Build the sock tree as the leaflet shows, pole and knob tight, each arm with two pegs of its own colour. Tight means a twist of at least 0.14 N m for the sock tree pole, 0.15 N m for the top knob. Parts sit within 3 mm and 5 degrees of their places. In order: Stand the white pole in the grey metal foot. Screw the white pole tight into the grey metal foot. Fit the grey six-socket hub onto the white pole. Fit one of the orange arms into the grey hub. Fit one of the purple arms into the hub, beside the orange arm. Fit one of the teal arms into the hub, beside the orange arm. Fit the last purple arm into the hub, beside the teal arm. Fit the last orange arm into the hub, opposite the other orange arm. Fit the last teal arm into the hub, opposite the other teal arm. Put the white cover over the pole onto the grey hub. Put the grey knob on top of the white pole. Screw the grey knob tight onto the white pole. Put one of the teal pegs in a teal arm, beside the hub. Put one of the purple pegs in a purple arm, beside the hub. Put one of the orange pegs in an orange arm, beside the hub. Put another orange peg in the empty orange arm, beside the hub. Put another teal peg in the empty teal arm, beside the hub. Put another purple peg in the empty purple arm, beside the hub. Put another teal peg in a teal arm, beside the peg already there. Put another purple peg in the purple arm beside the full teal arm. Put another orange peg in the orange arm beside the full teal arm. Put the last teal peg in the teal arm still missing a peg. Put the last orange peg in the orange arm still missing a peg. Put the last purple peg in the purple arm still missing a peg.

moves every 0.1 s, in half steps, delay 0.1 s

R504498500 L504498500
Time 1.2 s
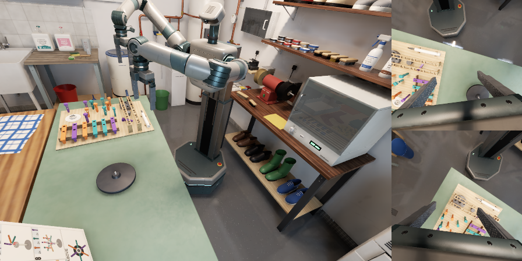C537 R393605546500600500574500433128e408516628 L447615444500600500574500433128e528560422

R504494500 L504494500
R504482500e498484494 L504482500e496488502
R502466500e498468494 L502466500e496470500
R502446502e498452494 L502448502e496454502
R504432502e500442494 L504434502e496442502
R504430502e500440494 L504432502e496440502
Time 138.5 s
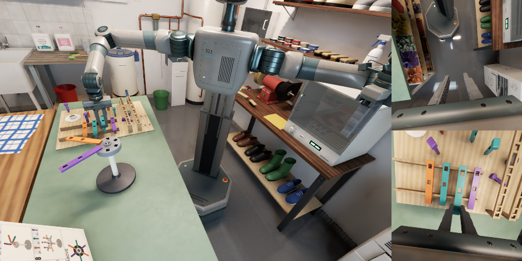C537 R388657445501600499590500545021e379559523 L644583368501600501591499541044e696552424

R572402376502504500500
R576402374500504500500
R576402374500504500500
R576402376500504500500
R576402374500504500500e516468355 Le500498498
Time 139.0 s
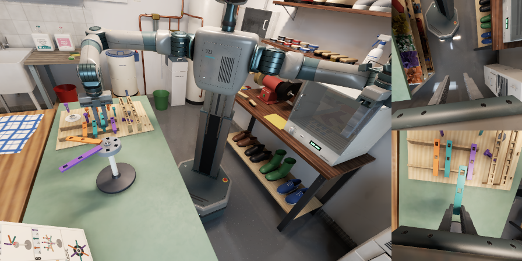C537 R403635417500600500591500541021e378557498 L644584368501600501591499541044e696552424

R576402374500504500500e524464355
R576404374498504500500e532458357 Le500498498
R573412380498504500500
R559440404498504500500
R542470431
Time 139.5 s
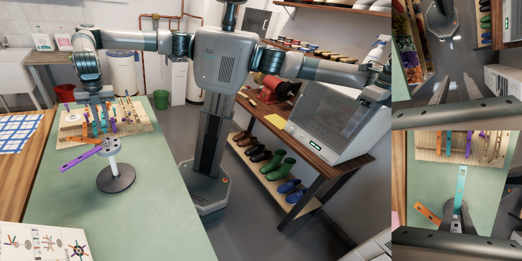C537 R417619394500600500592500539021e383550470 L644584368501600501591499541044e696552424

R523494463
hold
hold
hold
hold
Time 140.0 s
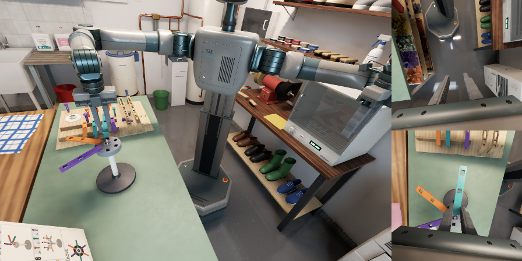C537 R421617387501600499592500538021e385549465 L644584368501600501591499541044e696552424

hold
hold
hold
R498498504
hold
R498498504
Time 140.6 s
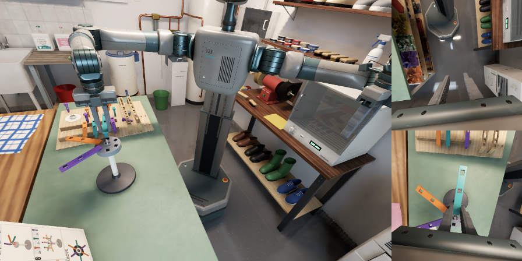C537 R421617387500600500592500538021e385550465 L644584368501600501591499541044e696552424

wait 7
R500508502502502500500
R502518502502504502500
R502522502
R502520502
R502512502
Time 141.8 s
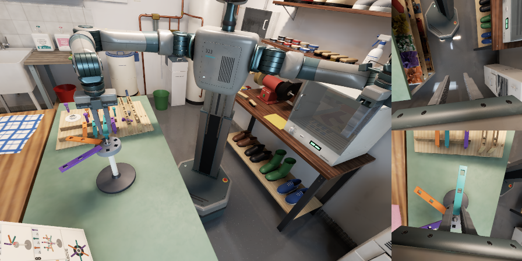C537 R421620387500600501593500537021e386551464 L644584368501600501591499541044e696552424

R500506504
hold
hold
R498508504
R498518504
R498524504
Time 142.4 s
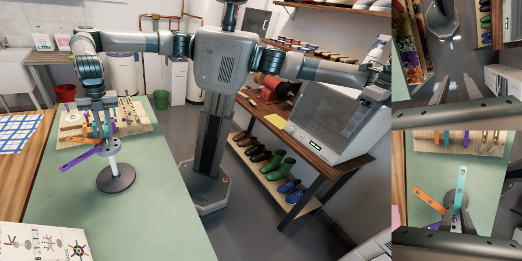C537 R421622387500600500593500537021e386552464 L644584368501600501591499541044e696552424

R498524504
R498516504
hold
hold
R498502504
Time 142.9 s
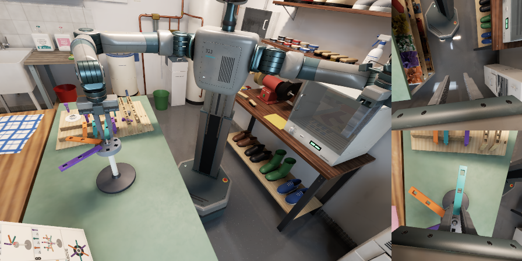C537 R421625387500600500593500537021e386553464 L644584368501600501591499541044e696552424

hold
hold
R498502504502500500515
hold
hold
hold
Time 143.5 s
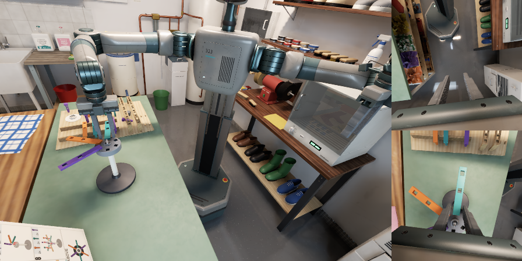C537 R421625387500600501593500537036e386554464 L644584368501600501591499541044e696552424

R500486502
R500462502
R493450524e493470520
R478454563e480476555
R461472605500498500500e465486601
R450488636500496500500
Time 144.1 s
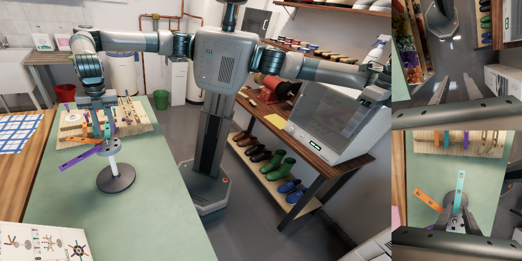C537 R420619392500600501593500537036e383550471 L644584368501600501591499541044e696552424

R444504650500494500500
R444520654
R446540648500496498500
R450560642502496498500
R452580631502496500497
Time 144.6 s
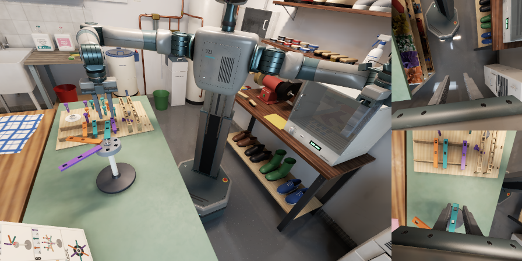C537 R408623423500600500592500540036e377553503 L644583368501600501591499541044e696552424

R457596621502494500500
R461610611
R463618605500496500500
R465622599500496500500
R467620593498496500500
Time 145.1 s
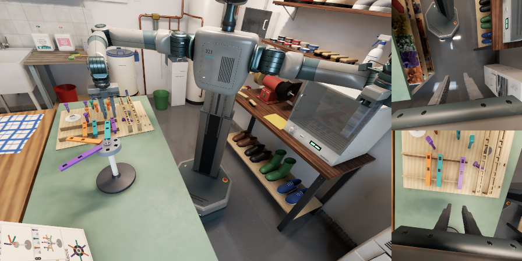C537 R400643444500600501591500542033e379558525 L644584368501600501591499541044e696552424

R472610579498496500500
R482590557498496500500
R489564534
R496536516
hold
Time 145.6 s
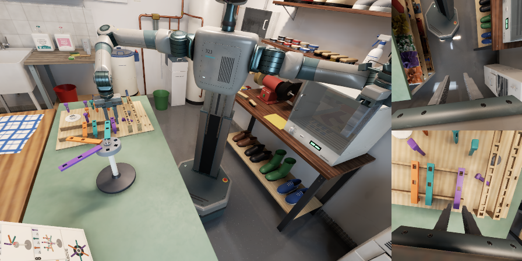C537 R396663456500600500589500545033e381560532 L644583368501600501591499541044e696552424

hold
hold
hold
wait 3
R502498500
hold
